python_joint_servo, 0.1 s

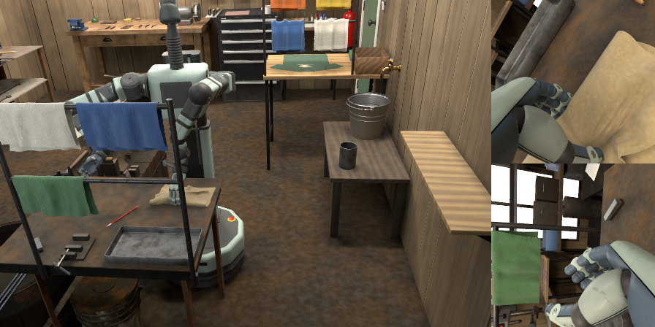R joints 63 71 58 119 -72 30 9, 507 -313 949, 80 39 45, 59 -54 -59, 39, tips 13 14 104, 18 65 105, 3 66 105, -11 66 102. L joints 104 -12 34 106 37 36 11, 439 1 732, 0 1 -100, -98 19 0, 49, tips 11 -7 104, 18 -68 105, 4 -69 105, -11 -68 102. Torso joints 693. Base. Camera 1969 364 1724, -88 -3 -47, -1 100 -4
right.servo_j([1.105, 1.234, 1.014, 2.085, -1.265, 0.526, 0.162])
right.gripper.move(0.039)
right.move_thumb(0.013, 0.014, 0.104)
right.move_index(0.018, 0.065, 0.105)
right.move_middle(0.003, 0.066, 0.105)
right.move_ring(-0.011, 0.066, 0.102)
left.servo_j([1.817, -0.202, 0.594, 1.845, 0.651, 0.630, 0.199])
left.gripper.move(0.049)
left.move_thumb(0.011, -0.007, 0.104)
left.move_index(0.018, -0.068, 0.105)
left.move_middle(0.004, -0.069, 0.105)
left.move_ring(-0.011, -0.068, 0.102)
torso.move(0.693)
base.move(0.000, 0.000, 0.000)

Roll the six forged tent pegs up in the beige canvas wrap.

right.servo_j([1.109, 1.235, 1.016, 2.086, -1.258, 0.529, 0.165])
right.gripper.move(0.040)
left.servo_j([1.789, -0.210, 0.576, 1.830, 0.645, 0.652, 0.197])
left.gripper.move(0.034)
left.move_thumb(0.013, -0.014, 0.104)
left.move_index(0.018, -0.064, 0.105)
left.move_middle(0.004, -0.066, 0.105)
left.move_ring(-0.011, -0.063, 0.102)
torso.move(0.692)
